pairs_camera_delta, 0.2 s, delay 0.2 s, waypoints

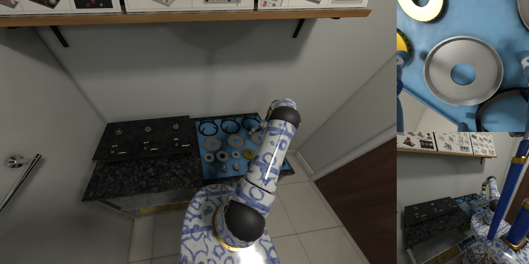R 437 24 918, 1 65 76, -39 -70 60, 142, tips 0 -83 146, 72 42 146, -73 42 146. Base. Camera 757, 0 -65 -76

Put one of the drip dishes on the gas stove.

position x=-1 y=+4 z=+5 rotation rx=+0.5 ry=+0.4 rz=+0.3 grip=-14 thumb thumb_x=+0 thumb_y=+6 thumb_z=+2 index index_x=-16 index_y=-9 index_z=+4 middle middle_x=+16 middle_y=-10 middle_z=+4 | base forward=+0 left=+0 turn_left=+0.0
